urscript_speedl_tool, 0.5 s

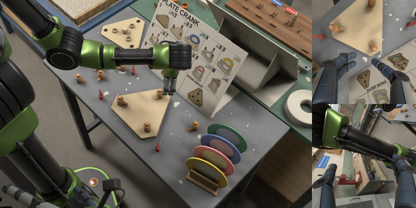R -189 599 203, -76 32 56, 51 84 21, 126, tips 0 -75 146, 12 74 147, -12 74 147. L 38 1035 757, -13 99 -6, -6 5 100, 35, tips 0 26 145, 12 -26 147, -12 -25 147. Base. Camera 2019, 0 84 55, 100 0 0

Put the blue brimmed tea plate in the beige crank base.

speedl(in_tool([0.000, 0.000, 0.000, 0.00, 0.00, 0.00]), a=5) # right
rq_move(0) # right
set_thumb([0.000, 0.000, 0.000]) # right
set_index([0.000, 0.000, 0.000]) # right
set_middle([0.000, 0.000, 0.000]) # right
speedl(in_tool([-0.124, -0.194, -0.068, 0.04, -0.44, 0.57]), a=5) # left
rq_move(185) # left
set_thumb([0.000, 0.000, 0.000]) # left
set_index([0.000, 0.000, 0.000]) # left
set_middle([0.000, 0.000, 0.000]) # left
set_base([0.000, 0.000, 0.000])
